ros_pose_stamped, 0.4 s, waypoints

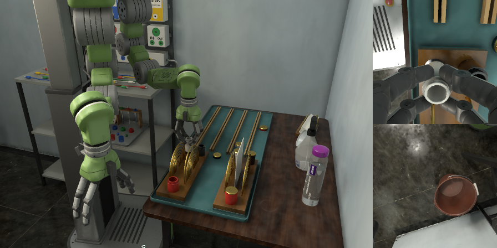R 202 -536 155, 0 0 -100, 48 88 0, 126, tips 18 -74 147, 18 74 147, -18 74 147, -18 -74 147. L 345 -69 86, 0 0 -100, 98 -17 0, 4, tips 19 12 146, 18 -9 146, -18 -10 146, -18 13 146. Base. Camera 511 -1138 698, -14 88 -45, 99 16 -1
right_pose: {position: {x: 0.2017, y: -0.5356, z: 0.1546}, orientation: {x: -0.248, y: -0.969, z: -0.002, w: 0.002}}
right_gripper: {position: 0.1261}
right_thumb: {thumb_x: 0.0184, thumb_y: -0.0738, thumb_z: 0.1467}
right_index: {index_x: 0.0184, index_y: 0.0737, index_z: 0.1467}
right_middle: {middle_x: -0.0184, middle_y: 0.0737, middle_z: 0.1467}
right_ring: {ring_x: -0.0184, ring_y: -0.0737, ring_z: 0.1467}
left_pose: {position: {x: 0.3451, y: -0.0693, z: 0.0862}, orientation: {x: -0.766, y: -0.642, z: 0.002, w: 0.001}}
left_gripper: {position: 0.0044}
left_thumb: {thumb_x: 0.0190, thumb_y: 0.0116, thumb_z: 0.1458}
left_index: {index_x: 0.0184, index_y: -0.0088, index_z: 0.1458}
left_middle: {middle_x: -0.0184, middle_y: -0.0101, middle_z: 0.1461}
left_ring: {ring_x: -0.0184, ring_y: 0.0132, ring_z: 0.1460}
base: {forward: 0.0000, left: 0.0000, turn_left: 0.000}

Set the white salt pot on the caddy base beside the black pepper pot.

right_pose: {position: {x: 0.2017, y: -0.5357, z: 0.1545}, orientation: {x: -0.248, y: -0.969, z: -0.002, w: 0.002}}
right_index: {index_x: 0.0184, index_y: 0.0736, index_z: 0.1467}
right_middle: {middle_x: -0.0184, middle_y: 0.0736, middle_z: 0.1467}
left_pose: {position: {x: 0.3434, y: -0.0676, z: 0.0816}, orientation: {x: -0.766, y: -0.642, z: 0.005, w: -0.011}}
left_gripper: {position: 0.0000}
left_thumb: {thumb_x: 0.0189, thumb_y: 0.0084, thumb_z: 0.1450}
left_index: {index_x: 0.0184, index_y: -0.0025, index_z: 0.1438}
left_middle: {middle_x: -0.0184, middle_y: -0.0038, middle_z: 0.1438}
left_ring: {ring_x: -0.0184, ring_y: 0.0069, ring_z: 0.1438}
base: {forward: 0.0000, left: 0.0001, turn_left: 0.000}
